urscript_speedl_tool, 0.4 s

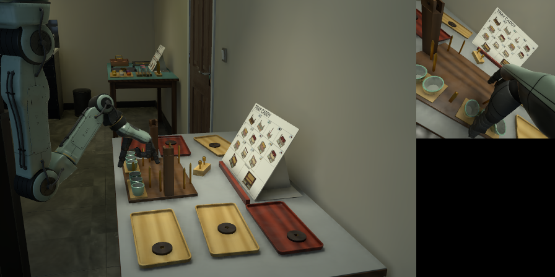R -248 543 1382, 1 100 0, 96 -1 27, 82, tips 19 -13 148, 19 125 148, 8 52 91, -13 48 80. Base. Camera 648, 1 31 95, 100 -2 0

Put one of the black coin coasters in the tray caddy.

speedl(in_tool([-0.054, 0.180, -0.061, 0.01, 0.05, 0.04]), a=5)
rq_move(118)
set_thumb([0.000, 0.035, 0.001])
set_index([0.001, -0.046, 0.004])
set_middle([0.000, 0.000, 0.000])
set_ring([0.000, 0.000, 0.000])
set_base([0.000, 0.000, 0.000])
